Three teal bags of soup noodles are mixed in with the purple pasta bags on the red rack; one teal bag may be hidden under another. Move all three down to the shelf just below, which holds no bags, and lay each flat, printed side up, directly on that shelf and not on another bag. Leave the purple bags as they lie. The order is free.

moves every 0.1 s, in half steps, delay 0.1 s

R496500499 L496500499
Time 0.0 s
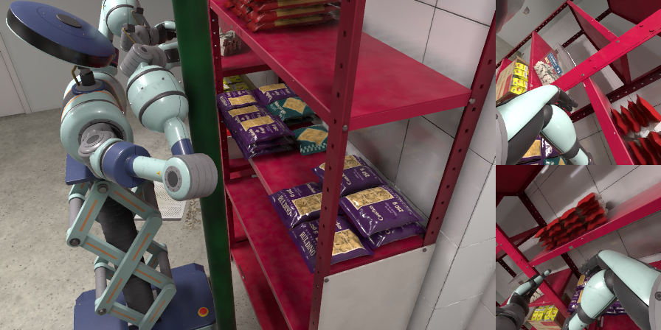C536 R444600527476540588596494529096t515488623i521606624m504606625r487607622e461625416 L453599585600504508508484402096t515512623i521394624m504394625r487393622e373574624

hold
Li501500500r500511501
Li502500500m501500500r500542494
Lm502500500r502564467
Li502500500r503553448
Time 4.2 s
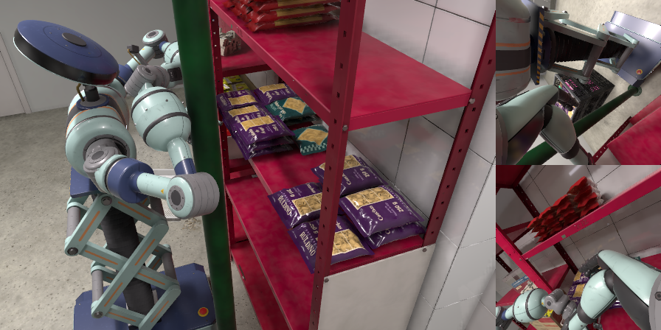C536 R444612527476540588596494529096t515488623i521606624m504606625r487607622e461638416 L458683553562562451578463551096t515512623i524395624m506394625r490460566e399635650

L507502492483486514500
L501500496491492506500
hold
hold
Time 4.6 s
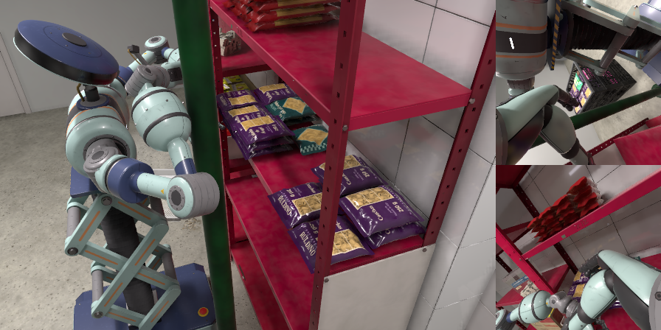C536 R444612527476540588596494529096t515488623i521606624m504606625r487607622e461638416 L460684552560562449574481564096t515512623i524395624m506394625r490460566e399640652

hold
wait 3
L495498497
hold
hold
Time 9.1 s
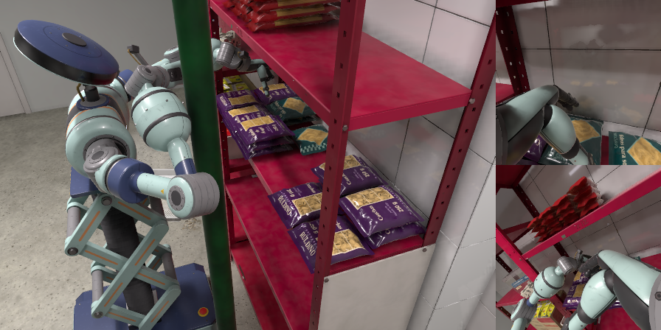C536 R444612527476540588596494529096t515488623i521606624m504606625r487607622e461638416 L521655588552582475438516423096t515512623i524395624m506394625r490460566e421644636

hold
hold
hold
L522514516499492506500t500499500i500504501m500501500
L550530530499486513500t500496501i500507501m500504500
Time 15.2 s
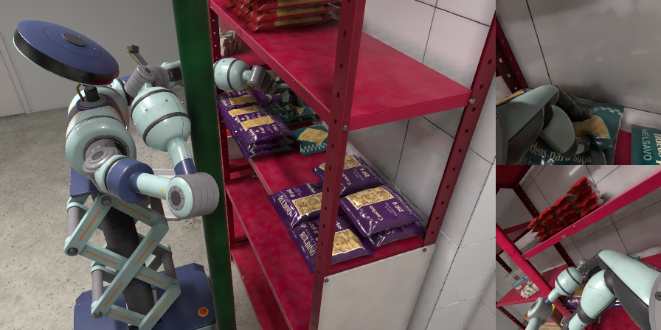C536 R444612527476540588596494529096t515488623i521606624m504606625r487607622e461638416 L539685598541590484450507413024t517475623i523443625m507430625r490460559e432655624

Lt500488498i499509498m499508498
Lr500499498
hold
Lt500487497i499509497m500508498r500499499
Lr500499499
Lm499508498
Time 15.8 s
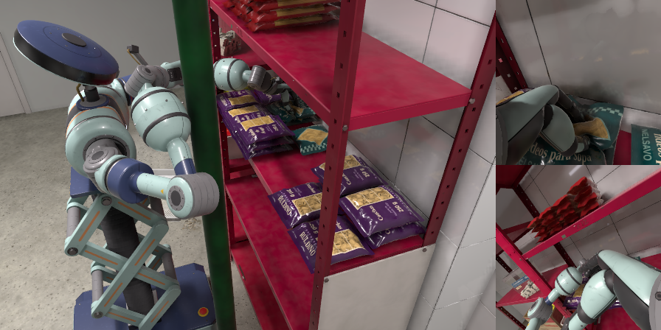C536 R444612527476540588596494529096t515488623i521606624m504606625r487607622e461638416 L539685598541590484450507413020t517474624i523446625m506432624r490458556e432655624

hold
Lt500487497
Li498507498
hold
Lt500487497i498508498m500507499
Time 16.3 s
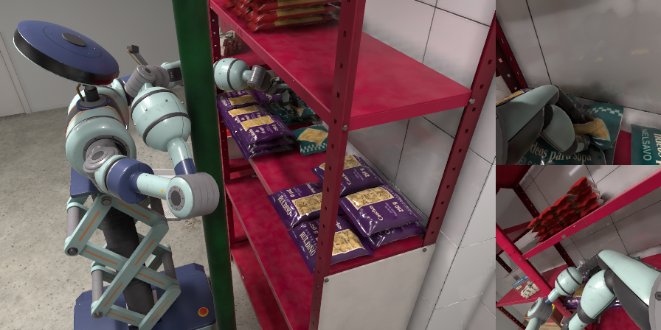C536 R444612527476540588596494529096t515488623i521606624m504606625r487607622e461638416 L539685598541590484450507413017t517473624i524448625m506434624r490457555e432655624

Lt500486497m500508498
Li498509497
Lt500485497m499508498
Lt500485496i498510497m499508498
Lm499508498
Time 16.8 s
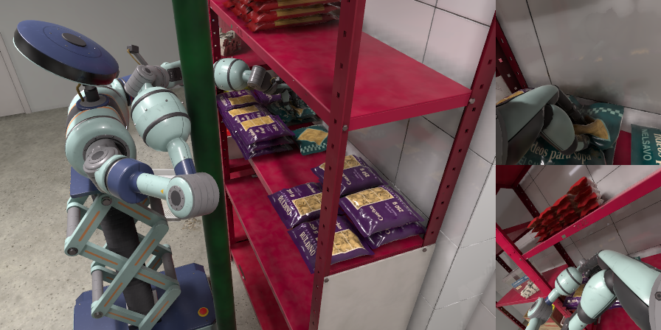C536 R444612527476540588596494529096t515488623i521606624m504606625r487607622e461638416 L539685598541590484450507413015t516473624i524449626m506436625r490457555e432655624

Lt500484495m500508497
Lt500484496i497510496m500508497
hold
L495500497m499508497
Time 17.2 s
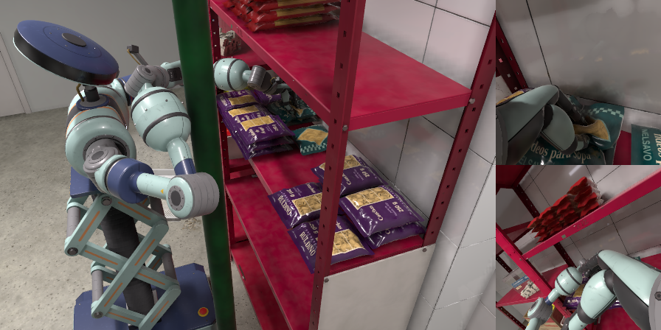C536 R444612527476540588596494529096t515488623i521606624m504606625r487607622e461638416 L539685598541590484450507413013t516472624i525450626m507438625r490457555e432655624

L495494497
L496486499
L496478499
L495468497
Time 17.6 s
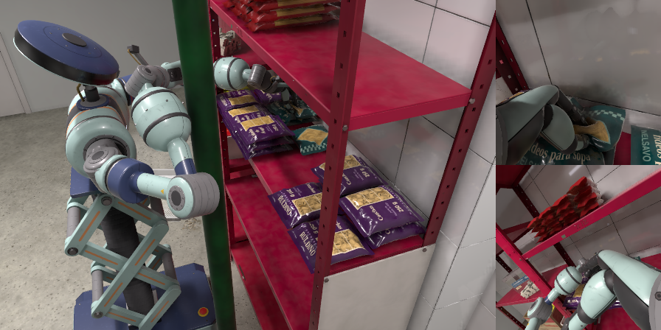C536 R444612527476540588596494529096t515488623i521606624m504606625r487607622e461638416 L538684598541590484450507413012t516472624i524451625m506439625r490457555e432654624

L495454497t501484495m500508497
L494440499
L492428500500500498500
L491426496
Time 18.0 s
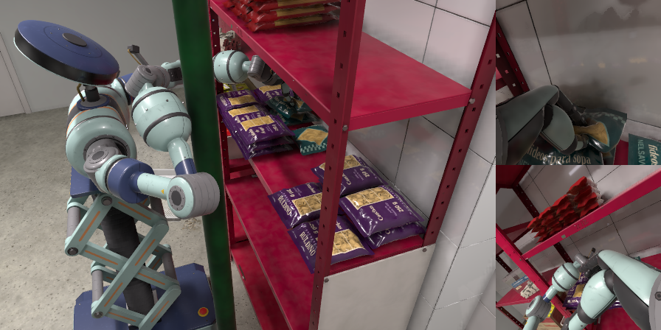C536 R444612527476540588596494529096t515488623i521606624m504606625r487607622e461638416 L538674598541590484450507413011t515471624i524451625m507440625r490457555e432650623

L489424496500500498500t501484496e509464475
L491438496
L492464500
Li497509496
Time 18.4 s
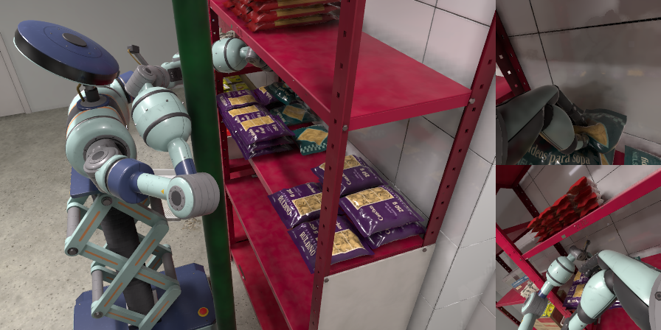C536 R444612527476540588596494529096t515488623i521606624m504606625r487607622e461638416 L537661598542589483451507413010t515471624i524451625m507441625r490457555e432643621

Lt501483495
hold
L495498497
hold
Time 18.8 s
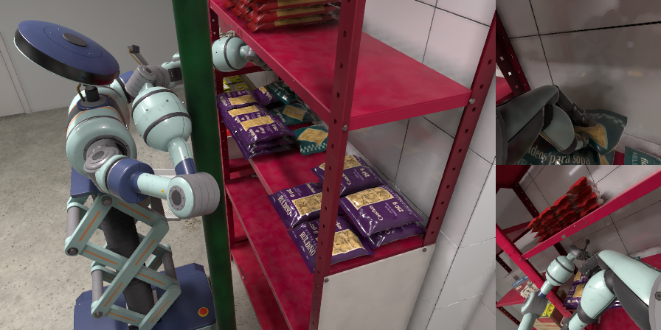C536 R444612528476540588596494529096t515488623i521606624m504606625r487607622e461638416 L537661598542589483451507413010t515471624i525452625m507441625r490457555e432642621

L489494498500500498500m499506498
L461478500499504488500
L431460503502506479500
L408450500503510475500m499506497
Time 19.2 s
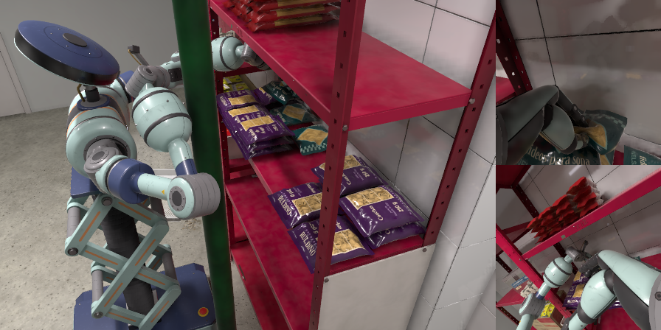C536 R444613527476540588596494529096t515488623i521606624m504606625r487607622e461638416 L533658598546587483450510414009t515471624i525452625m507441625r490457555e430643624

L395450486501514477500e445506565
L391456471499518484500e449502554
L395460460497522488500e453504545
L395466451497526495500e459504536
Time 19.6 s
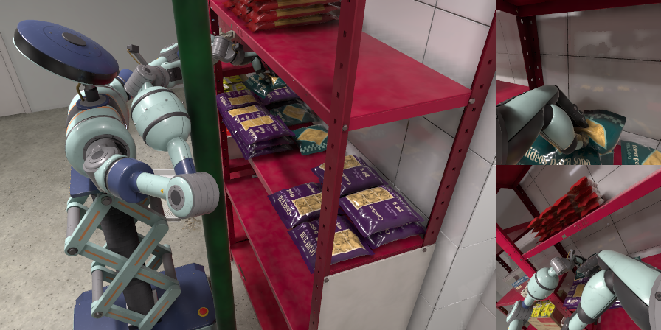C536 R444612528476540588596494529096t515488623i521606624m504606625r487607622e461638416 L516650596557580479445518419009t515471624i525452625m506442625r490457555e417643639

L399470449496530501500e465502528
L399474442495532505500e470500523
L402478438493532508500e479498515
L405482433494532510500e486498509
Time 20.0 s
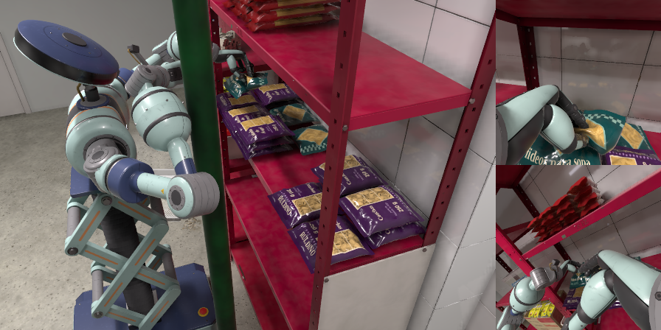C536 R444612528476540588596494529096t515488623i521606624m504606625r487607622e461638416 L493644583551578464428516433009t515471624i525453625m506442625r490457555e408642647

L407484430497534513500e493494504
L410490428499534515500e502494498
L412496425499534515500e509496494
L415510421499534515500e516502490
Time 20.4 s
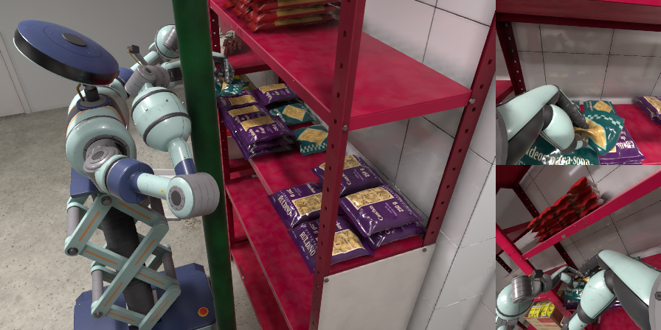C536 R444612527476540588596494529096t515488623i521606624m504606625r487607622e461638416 L474643569535581452413508451008t515470624i525453625m506442625r490457555e404639648

L421522421501532514500e524506487
L429542421503530514500e531516483
L443560427503526512500e535528482
L461578433502522510500e538540479
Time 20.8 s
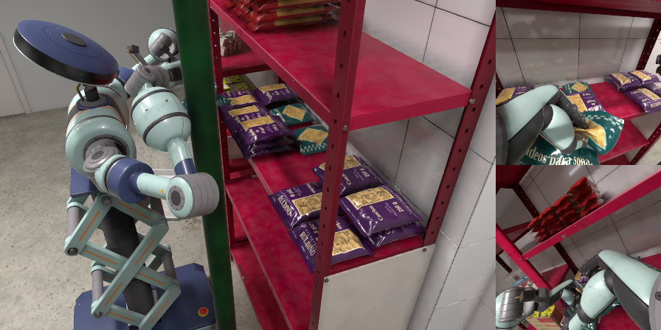C536 R444612527476540588596494529096t515488623i521606624m504606625r487607622e461638416 L458649553516583447404500471008t515470624i525453625m506442625r490457555e408638645

L477590442502516508500e539552481
L491600451501510506500e537566484
L503604458501506504500e533574482
L513604466e526580486
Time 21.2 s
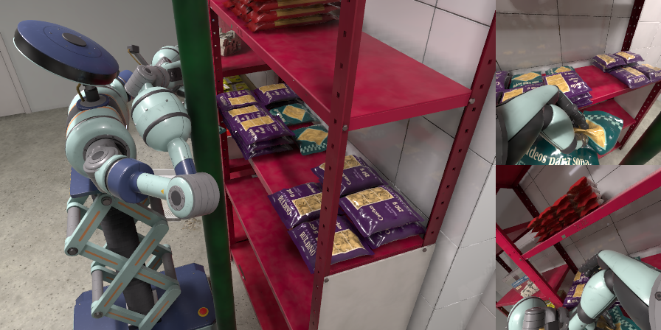C536 R444612527476540588596494529096t515488623i521606624m504606625r487607622e461638416 L454669541506585447402495481008t515470624i525453625m506441625r490457555e416646641

Re507514503 L521608475500500502500e518584488
L525604482498496500500e507582492
L526608488500494500500e501584494
L528608498500492500500e491580498
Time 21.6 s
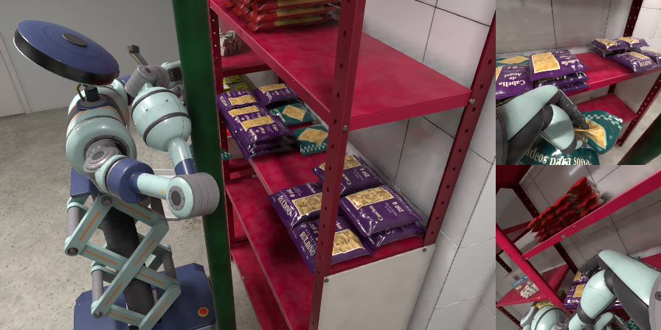C536 R444612527476540588596494529096t515488623i521606624m504606625r487607622e461638416 L459692536506584447402494480008t515469624i525453625m506441625r490457555e421661637

L531606510500490500500e480576504
L533602521502486498500e474572510
L534598533503484497500e470562511
L534594544503482497500e466554514
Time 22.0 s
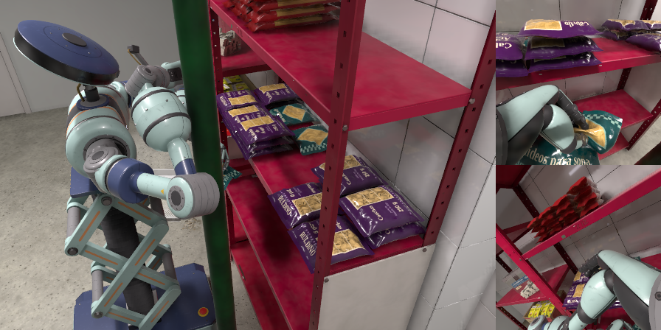C536 R444612527476540588596494529096t515488623i521606624m504606625r487607622e461638416 L467715539510585448404495473008t515469624i525453625m506441625r490457555e419677636

L535588556503480497500e462546514
L533580566503478497500e461534519
L531574577503474497500e461528519
L531564583505474497500e465520518
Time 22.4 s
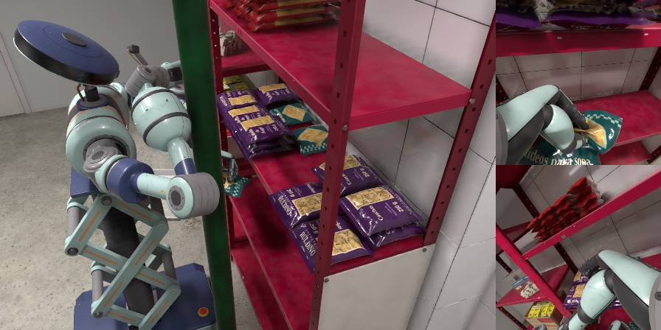C536 R444612527476540588596494529096t515488623i521606624m504606625r487607622e461638416 L474734552519586452409497459007t514469624i525453625m506441625r490457555e411687640

L530556588506474499500
L529548596506472499500
L527542596506472499500
L525542597508472498500e480506511
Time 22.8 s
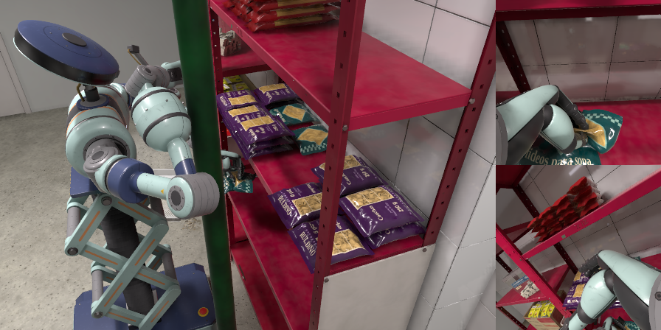C536 R444612527476540588596494529096t515488623i521606624m504606625r487607622e461638416 L481746571528587460419500442007t514469624i525453625m506441625r490457555e403691644

L525544597508474498500e489504505
L527548596506474501500e492508500
L529550592506474501500e499512494
L528556590506474501500t502486496e506518489
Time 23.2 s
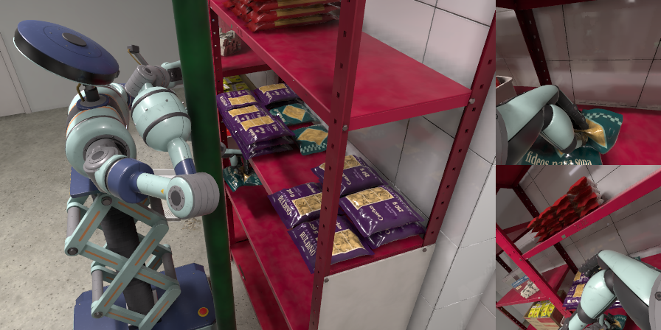C536 R444612527476540588596494529096t515488623i521606624m504606625r487607622e461638416 L487755590534589469429503429007t514468624i525453625m506441625r490457555e398692646

L525564585506476501500e511522483
L525572576504478501500e515528476
L523580569504482501500e521534467
L521586557504486501500e526540459
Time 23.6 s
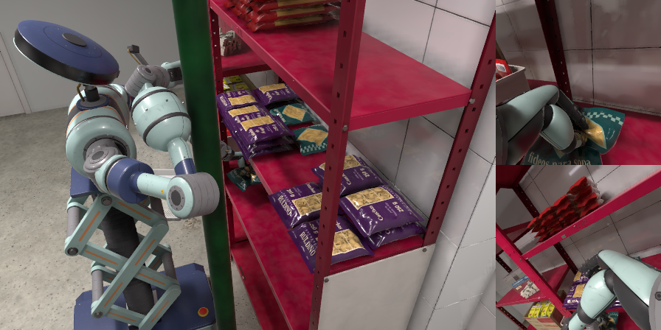C536 R444612527476540588596494529096t515488623i521606624m504606625r487607622e461638416 L494771610538590479444505418006t513467623i525453625m506441625r490457555e397696645

L516586535502490500500e528542453
L508580517502494500500e528544451
L501572504e524540452
L498560498
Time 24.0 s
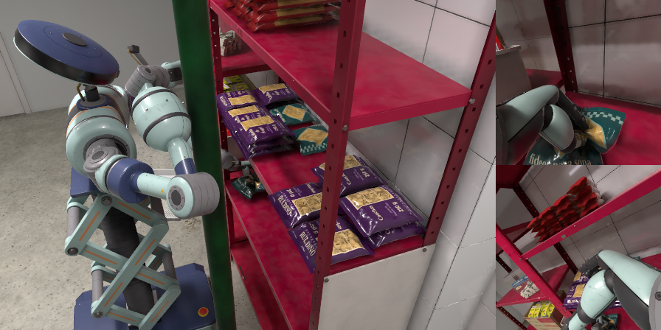C536 R444612528476540588596494529096t515488623i521606624m504606625r487607622e461638416 L497787617539590483448506415006t513467623i525453625m506441625r490457555e400704638

L498546498
L498528498t503490497i498504498m500504497r500500501
Lt502503500i501490502m500493500r500502505
L496498499t501517501i501474502m500481500r500502508
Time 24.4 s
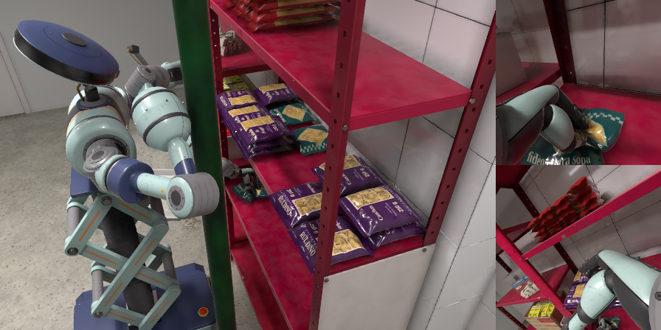C536 R444612527476540588596494529096t515488623i521606624m504606625r487607622e461638416 L497798617540590483448507415007t514467623i525451625m506440625r490457556e401710632

Lt500522501i499469500m500480500r500500507
Lt500520500i498473499m500482499r500501506
Lt500510500i498486499m500491500
Lm500498500
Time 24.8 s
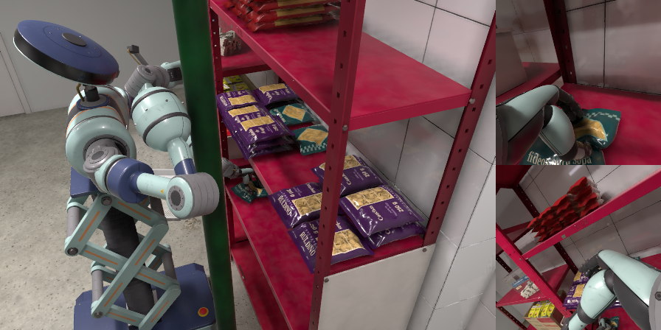C536 R444612527476540588596494529096t515488623i521606624m504606625r487607622e461638416 L497797617540590484449507415050t515486624i525422626m506419625r490458564e401710632

L496496499
L493484497
L491466496t500501500
L487438497t500504500i500497500m500496500e501472522
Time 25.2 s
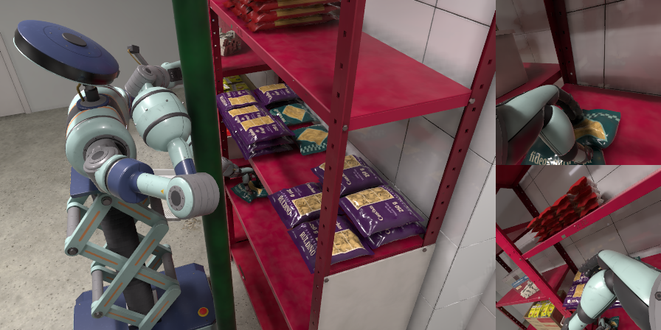C536 R444612527476540588596494529096t515488623i521606624m504606625r487607622e461638416 L497796617539590484449507414058t515490624i524417626m506417625r490460566e401709633

L482416494t500507500i500493500m500493500e497462533
L485432495t500510500i500490500m500490500e499470525
L491470496t500508500i500492500m500492500
hold
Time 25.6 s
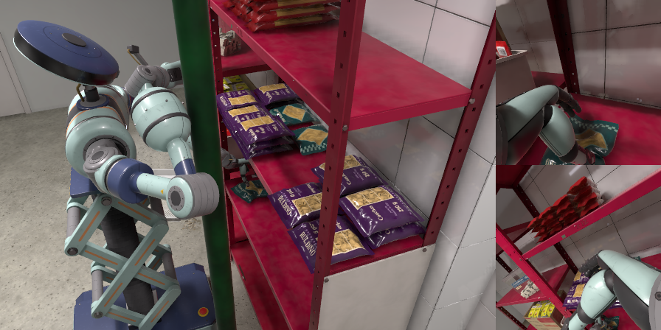C536 R444612527476540588596494529096t515488623i521606624m504606625r487607622e461638416 L494782616540590484449507414074t515497624i524409626m506409625r490460566e398703640

hold
Lm500499500
hold
L488486492496500501500
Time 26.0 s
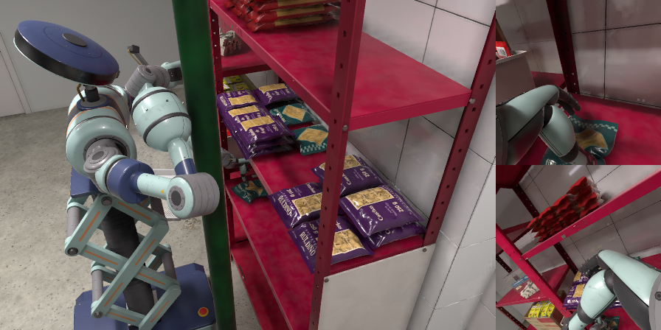C536 R444612527476540588596494529096t515488623i521606624m504606625r487607622e461638416 L494783616539590484449507414080t515501624i524406626m506406625r490460566e398702640

L467456472488502501500
L451428455484502501500
L443416447480502504500e480466529
L443414447480504504500e484462528
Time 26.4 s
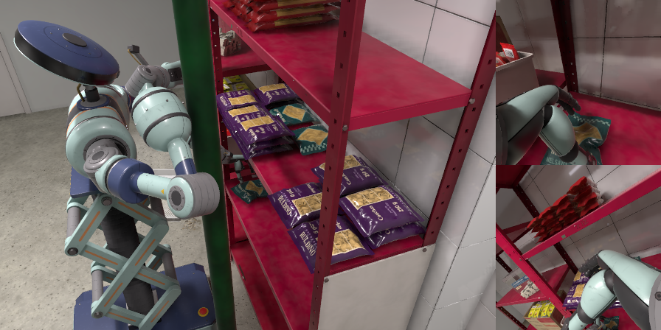C536 R444612527476540588596494529096t515488623i521606624m504606625r487607622e461638416 L489775611539589477448501415080t515501624i524406626m506406625r490460566e394699645

L446414449481504506500e487464525
L446416449481504508500e490468521
L450410450482504510500e496464517
L450408452484506510500e499462515
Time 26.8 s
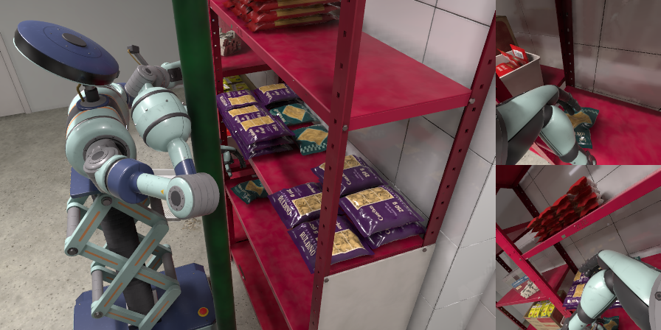C536 R444612527476540588596494529096t515488623i521606624m504606625r487607622e461638416 L478757600535587464447487416080t515501624i524406626m506406625r490460566e389692651

L453408453484506512500e505464511
L453404455486504511500e510464510
L458404456488504511500e518462506
L460402460488506511500
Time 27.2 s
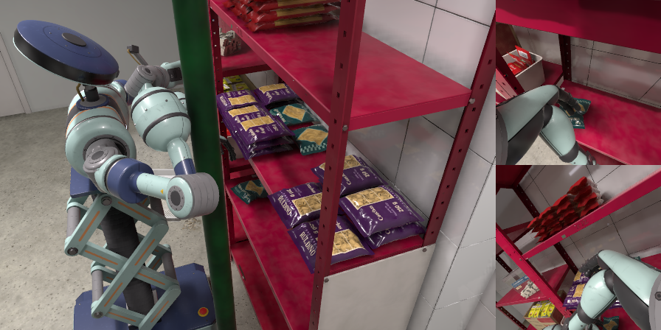C536 R444612527476540588596494529096t515488623i521606624m504606625r487607622e461638416 L467736589527584453446473420080t515501624i524406626m506406625r490460566e387684655

L465396461490506510500
L468396464492506508500
L472392467491504506500
L476392473493504504500e528448496
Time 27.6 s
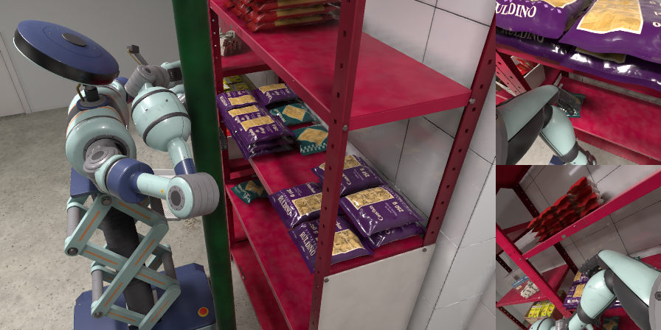C536 R444612527476540588596494529096t515488623i521606624m504606625r487607622e461638416 L460715581520582447445464424080t515501624i524406626m506406625r490460566e390675656

L480388476
L487386480498504498500
L499386484497504497500
L510386490499502494500
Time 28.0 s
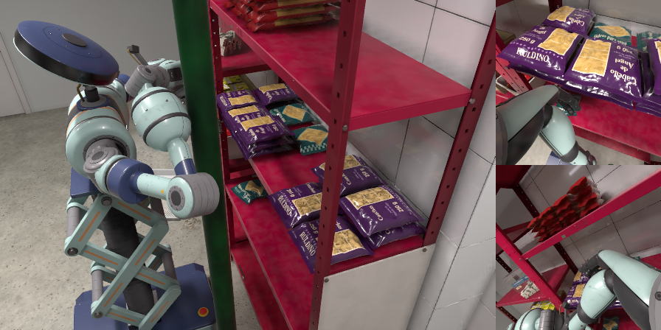C536 R444612527476540588596494529096t515488623i521606624m504606625r487607622e461638416 L457695577519581444444462426080t515501624i524406626m506406625r490460566e395664656

L523390495500500492500
L541402501503500487500
L566422510506498482500e531470481
L584446518510496481500
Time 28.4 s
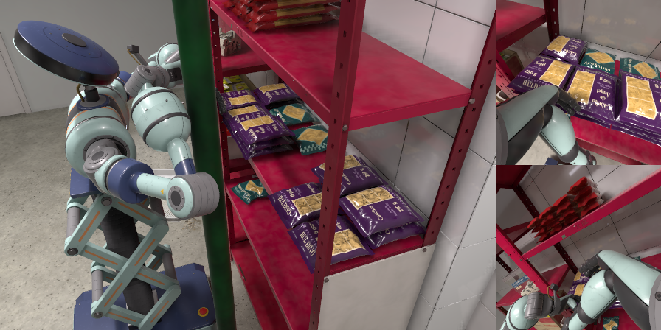C536 R444612527476540588596494529096t515488623i521606624m504606625r487607622e461638416 L465671577525580445441467426080t515501624i524406626m506406625r490460566e401653653

L596474526514494480500
L601494529516494480500
L603506532517492484500
L601512531517492486500e539508473
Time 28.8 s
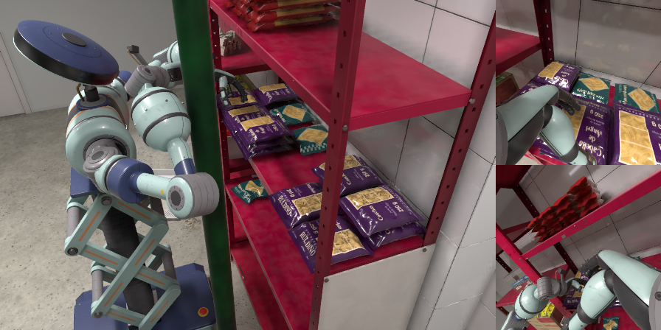C536 R444612527476540588596494529096t515488623i521606624m504606625r487607622e461638416 L485666583537581454441482422080t515501624i524406626m506406625r490460566e407651649

L603516530518492490500
L603514530519490492500
L601516533520490496500
L603516532518490500500
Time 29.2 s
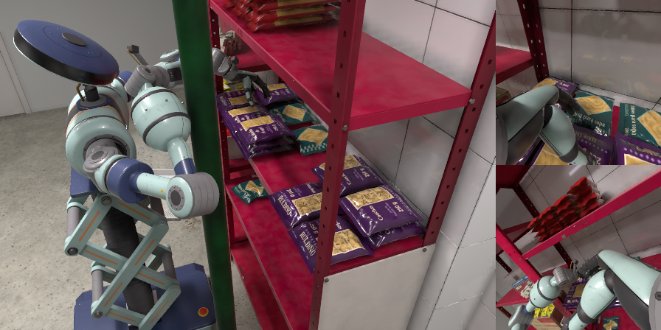C536 R444612527476540588596494529096t515488623i521606624m504606625r487607622e461638416 L508669590543584467445496417080t515501624i524406626m506406625r490460566e415651643

L601516533517488502500e561496435
L597516530515488505500e560494429
L584514527513490505500e556498428
L560510520511492504500e547500436
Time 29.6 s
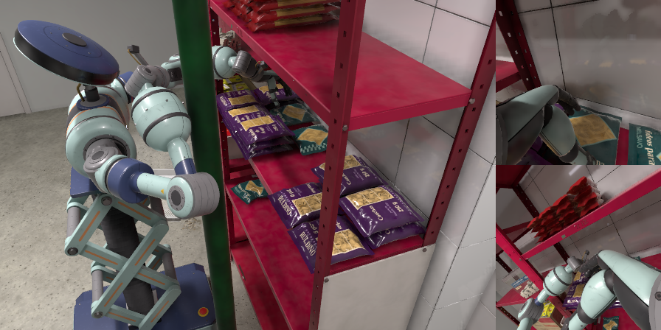C536 R444612527476540588596494529096t515488623i521606624m504606625r487607622e461638416 L527672597542588479450503413080t515501624i524406626m506406625r490460566e426649631

L529506512
L507502503502498500500
hold
L494500499
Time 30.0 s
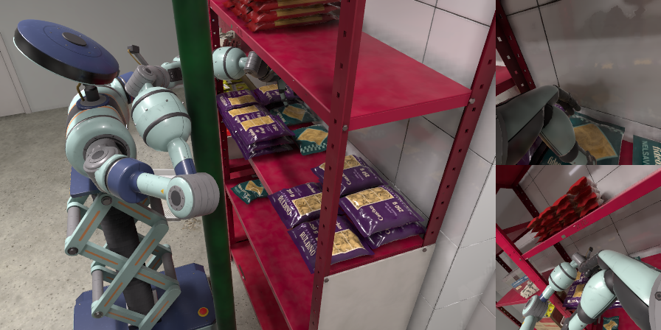C536 R444612527476540588596494529096t515488623i521606624m504606625r487607622e461638416 L535673600541590484453506412080t515501624i524406626m506406625r490460566e430648625

L498512498
L505546497
L507574496
L506576499
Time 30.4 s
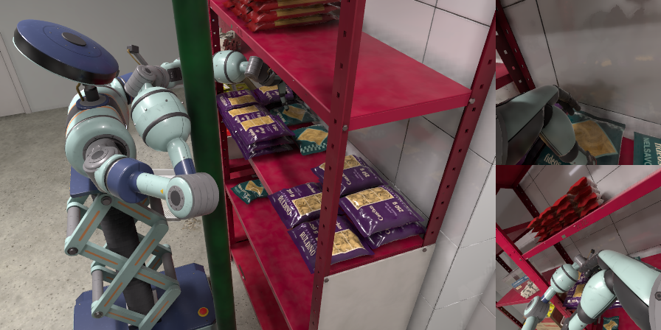C536 R444612527476540588596494529096t515488623i521606624m504606625r487607622e461638416 L536679599541590484453506412080t515501624i524406626m506406625r490460566e431650625

L502558500
L500538498e511524485
L497526497e511514485
hold
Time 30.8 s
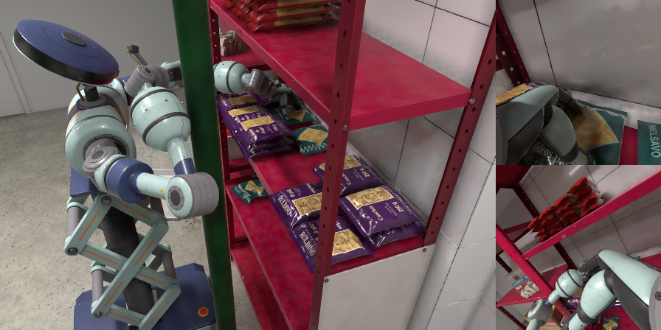C536 R443612527476540588596494529096t515488623i521606624m504606625r487607622e461638416 L537689599542590484453506412080t515501624i524406626m507406625r490460566e431657625

Li500500499
hold
Lm499499500
Lt499499500i499502500m499501500
